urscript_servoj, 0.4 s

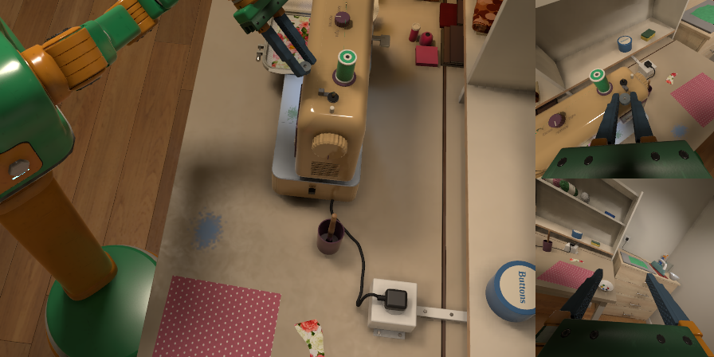R joints -27 -5 77 120 -65 101 -94, 233 -247 324, 84 54 -7, 53 -77 35, 80. L joints -42 34 99 108 -96 92 -29, 196 505 353, 73 19 -66, 24 -97 0, 19. Torso joints 891. Camera 678 64 1236, -36 27 -90, 61 79 -1
servoj([-0.4737, -0.0855, 1.3363, 2.0957, -1.1282, 1.7566, -1.6469]) # right
rq_move(0) # right
servoj([-0.7329, 0.5987, 1.7192, 1.8934, -1.6759, 1.5998, -0.4982]) # left
rq_move(193) # left
set_torso([0.891])

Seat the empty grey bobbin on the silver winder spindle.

servoj([-0.7263, 0.6116, 1.6979, 1.8929, -1.6874, 1.5870, -0.4853]) # left
rq_move(255) # left
